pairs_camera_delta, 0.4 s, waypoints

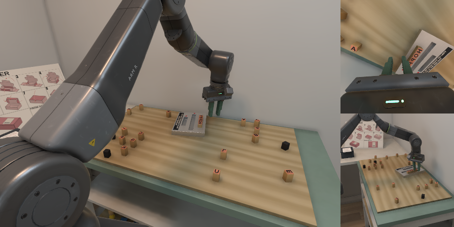R 189 -2 829, -1 84 54, -96 15 -24, 25. Camera 423, -4 -91 -41

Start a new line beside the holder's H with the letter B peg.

position x=+93 y=+34 z=-82 rotation rx=-5.3 ry=-41.4 rz=-21.7
